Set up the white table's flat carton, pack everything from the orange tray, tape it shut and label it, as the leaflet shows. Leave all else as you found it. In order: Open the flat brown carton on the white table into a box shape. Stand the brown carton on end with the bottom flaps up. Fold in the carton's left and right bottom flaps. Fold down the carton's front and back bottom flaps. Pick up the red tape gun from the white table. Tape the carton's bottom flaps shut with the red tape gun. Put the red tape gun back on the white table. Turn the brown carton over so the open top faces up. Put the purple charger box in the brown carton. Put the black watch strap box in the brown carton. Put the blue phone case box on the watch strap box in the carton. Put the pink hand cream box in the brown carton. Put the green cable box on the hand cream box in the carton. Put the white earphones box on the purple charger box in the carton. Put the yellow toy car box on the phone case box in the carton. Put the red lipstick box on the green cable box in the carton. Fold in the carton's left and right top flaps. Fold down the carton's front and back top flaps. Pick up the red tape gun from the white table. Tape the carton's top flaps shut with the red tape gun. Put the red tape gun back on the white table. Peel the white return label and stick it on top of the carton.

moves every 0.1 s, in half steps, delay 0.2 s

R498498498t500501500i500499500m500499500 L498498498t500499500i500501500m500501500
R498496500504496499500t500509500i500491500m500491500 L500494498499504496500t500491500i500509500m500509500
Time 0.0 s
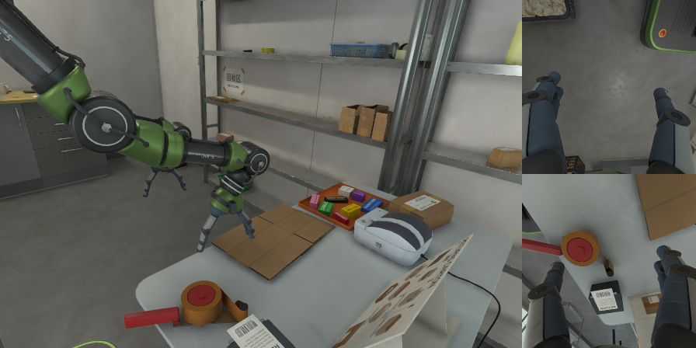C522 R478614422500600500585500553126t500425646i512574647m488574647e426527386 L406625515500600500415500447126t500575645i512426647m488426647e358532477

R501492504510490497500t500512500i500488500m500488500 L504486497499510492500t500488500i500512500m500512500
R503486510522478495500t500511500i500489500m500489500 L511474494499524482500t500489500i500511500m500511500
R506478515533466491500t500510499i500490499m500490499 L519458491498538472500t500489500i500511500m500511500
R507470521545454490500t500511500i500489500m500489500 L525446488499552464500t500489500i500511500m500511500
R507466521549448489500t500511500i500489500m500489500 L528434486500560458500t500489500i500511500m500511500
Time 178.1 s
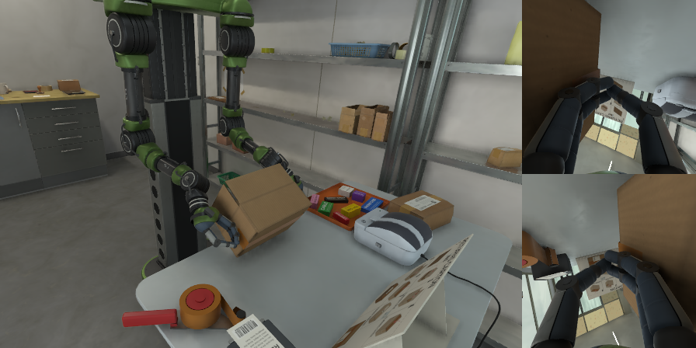C522 R481633444575560474549476584000t500495645i512503646m488503646e382580526 L539634500523561424586523545000t500505644i512498645m488497646e464580604

R499516510538500539500 L492516503540498537500
R499520510536500539500 L492518503540498537500
R499524508536500539500 L492522503540498537500
R499528508536500539500 L490526503540498537500
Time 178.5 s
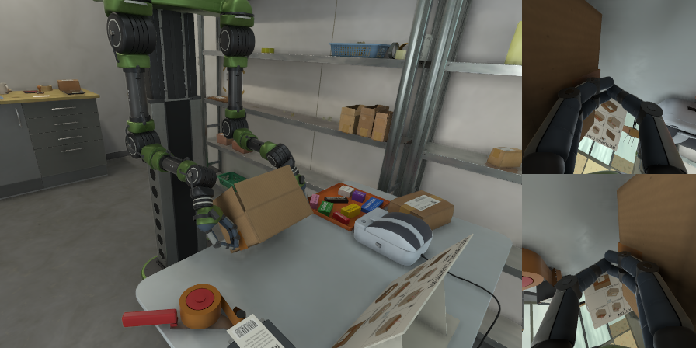C522 R480636445562578489553469579000t500495645i512503646m488503646e390580519 L538637502509578438581530550000t500505644i512498645m488497646e469580596

R499532508536500539500 L490530503540498537500
R499536510536500539500 L490534503539498535500
R497540510536500539500 L492538503539498535500
R497542510534498538500 L492542503539498535500
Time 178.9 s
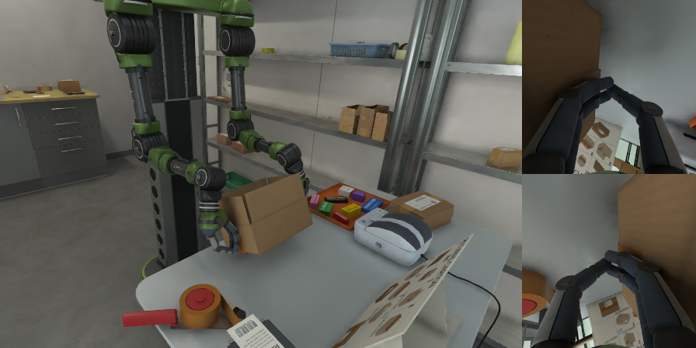C522 R479641446547588505559465573000t500495645i512503646m488503645e398580513 L537641503494588453576535556000t500505644i512498645m488497646e475580588

R499544508531498534500 L492542501537498531500
R499542508527498531500 L492542501532498526500
R499538508517500524500 L494538501523498519500
R499534506510500517500 L494532499516498510500
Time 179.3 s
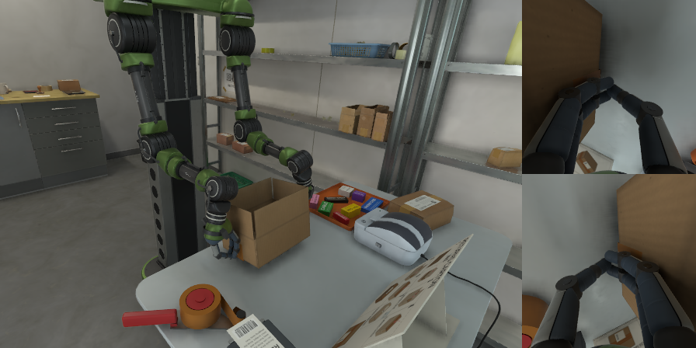C522 R478648448528593525566462565000t500495645i512503646m488502645e411576501 L536649504475593473568537563000t500506644i512498645m488497646e486576574

R501526506 L494526499t500499499
R501520506 L495518497506498499500
R503512504 L495512497i500496501
hold
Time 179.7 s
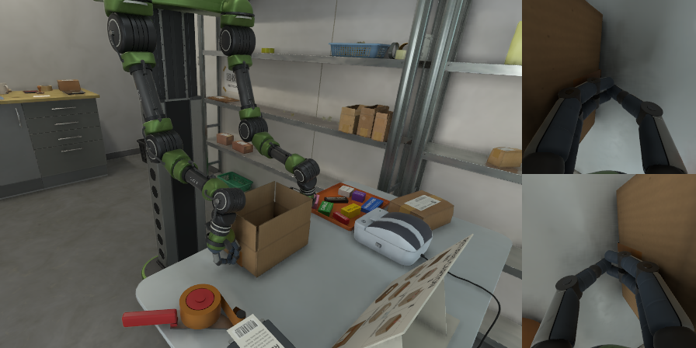C522 R478653448521592532569463562000t500495645i512503646m488502645e415574497 L536653505468593480565537566000t500506644i512498645m488497646e489574570

Lt500499500
hold
hold
hold
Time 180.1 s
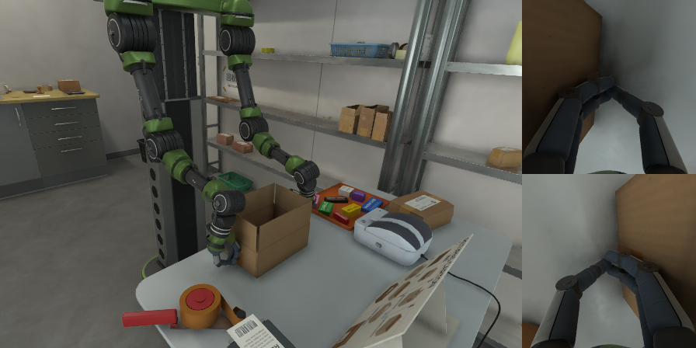C522 R478654448522592532569462562000t500495645i512503646m488503646e415573497 L535655505468593480565537567000t500506644i512498645m488498646e490574570

R496502501 L502498502
R489502493 L510496511
R475500479 L524496525
R461492467 L540490541
R456462472493500497500 L555466559503494493500t500509501i500491501m500492501
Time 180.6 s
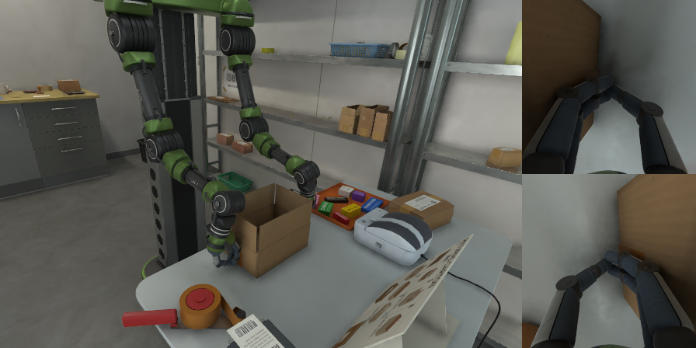C522 R477655448521592532569463562000t500495645i512503646m488505646e415574497 L536655505468593480565536567000t500506644i512495646m488498646e490574570

R456428490488500490500 L565438572504488487500t500525502i500478502m500481502
R459392510484500484500 L570412581505484481500t500535501i500469501m500467501
R461368526479498479500 L571396587505480479500t500529500i500473500m500474500
R464356533479498477500 L573388589507480477500t500516499m500479499
